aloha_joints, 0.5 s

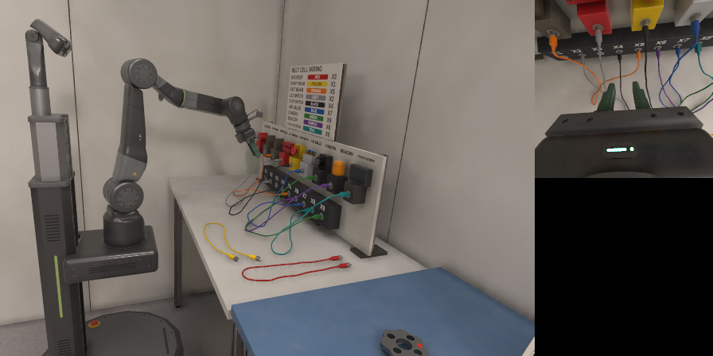R joints -15 16 84 -10 51 20, 592 49 1063, 51 0 -86, -1 -100 0, 30. Torso joints 346. Base. Camera 71 -1287 1328, 39 89 -25, 92 -38 7
[-0.269, 0.274, 1.465, -0.175, 0.894, 0.353, 0.28, 0.346, 0.000, 0.000, 0.000]

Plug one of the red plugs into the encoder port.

[0.087, 0.203, 1.508, 0.052, 0.909, -0.090, 0.28, 0.346, 0.000, 0.000, 0.000]
